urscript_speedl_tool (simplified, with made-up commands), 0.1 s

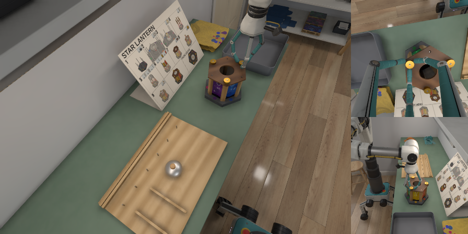R 230 555 592, 0 100 0, -94 0 -33, 27, tips 0 -20 198, 18 10 199, -18 11 199. Base. Camera 706, -7 85 52, 100 8 0

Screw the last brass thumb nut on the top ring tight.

speedl(in_tool([0.000, 0.000, 0.000, 0.00, 0.00, 0.00]), a=5)
rq_move(206)
set_thumb([0.000, 0.000, 0.000])
set_index([0.000, 0.000, 0.000])
set_middle([-0.009, 0.005, 0.010])
set_base([0.000, 0.000, 0.00])
